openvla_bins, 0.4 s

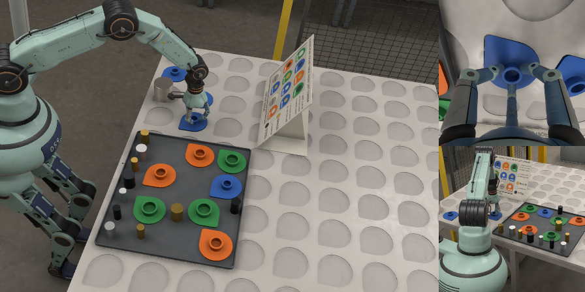R -99 -109 1811, -7 67 74, 43 -65 63, 31, tips 0 -23 146, 20 12 146, -20 12 146. Base. Camera 1292, 7 -67 -74

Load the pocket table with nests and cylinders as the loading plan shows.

129 129 127 128 128 128 73 128 114 132 144 138 134 112 137 134 128 128 128
